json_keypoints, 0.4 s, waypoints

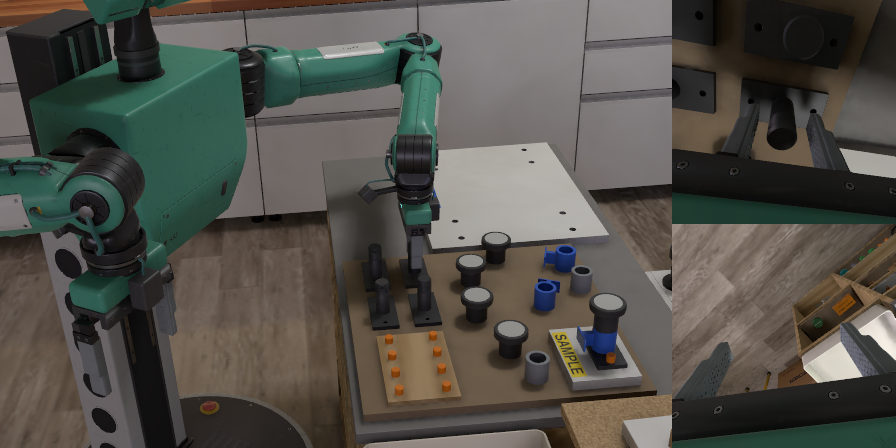R 424 -511 331, 0 0 -100, 0 100 0, 110. L 452 227 60, -1 -1 -100, -52 86 0, 48. Base. Camera 1037 -1128 942, -42 77 -48, 89 46 -5
{"right": {"points": [423.8, -511.6, 451.0, 423.6, -576.4, 330.9, 423.5, -446.4, 331.1]}, "left": {"points": [453.3, 228.0, 179.6, 434.6, 255.9, 59.5, 469.9, 197.4, 59.8]}, "base": [0.0, 0.0, 0.000]}

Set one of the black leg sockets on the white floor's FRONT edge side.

{"right": {"points": [423.8, -511.6, 450.9, 423.7, -576.5, 330.8, 423.7, -446.5, 330.9]}, "left": {"points": [453.5, 228.0, 179.3, 443.8, 240.8, 59.2, 461.0, 212.3, 59.4]}, "base": [0.1, -0.1, -0.001]}
